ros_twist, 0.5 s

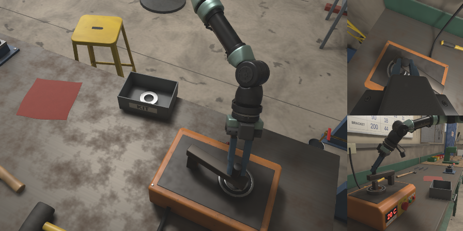R 397 449 230, 26 52 -82, 90 -44 0, 21. Camera 670 677 867, -23 -55 -80, -94 35 3

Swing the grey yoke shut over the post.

twist: {linear: {x: -0.030, y: -0.024, z: -0.002}, angular: {x: 0.00, y: 0.00, z: 0.32}}
gripper: {position: 0.015}
